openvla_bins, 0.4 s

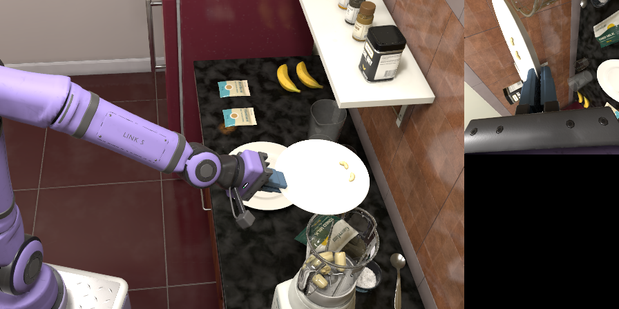R 94 56 1141, 85 19 50, -50 63 60, 4. Camera 1360, 4 -67 -74

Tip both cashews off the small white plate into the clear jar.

129 125 119 161 125 133 0
